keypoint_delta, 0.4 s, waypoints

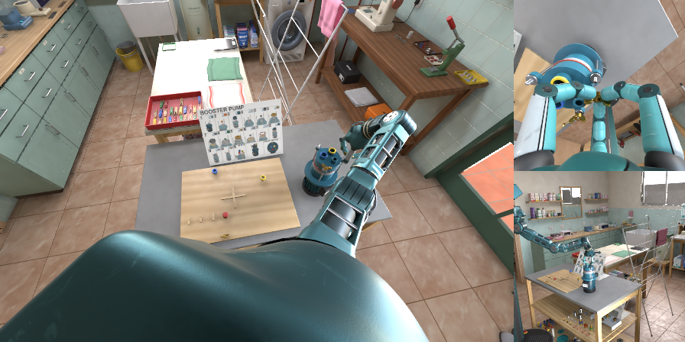R 354 612 456, -1 100 -1, 39 0 -92, 11, tips 0 -15 136, 10 6 136, -14 8 136. Base. Head 34 57. Camera 899, 0 84 54, 100 0 0

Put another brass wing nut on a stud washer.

R504501513507500492498500513t500504497i497499498m506497496 B500500500 E499500
